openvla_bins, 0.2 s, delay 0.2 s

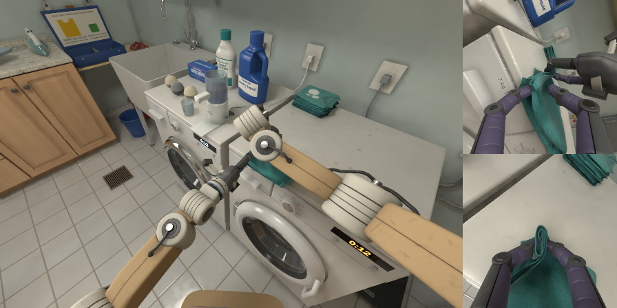R 137 -50 659, 37 10 92, 93 -6 -37, 0, tips 0 -7 147, 0 10 148. L 56 18 606, 59 -47 66, 36 -58 -73, 22, tips 0 20 146, 0 -19 146. Base. Head 3 46. Camera 479, 0 -69 -72

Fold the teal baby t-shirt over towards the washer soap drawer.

128 128 128 128 128 128 0 128 128 128 128 128 128 126 129 126 128 128 128 49 128 128 128 128 128 128 128 128 128 128 128
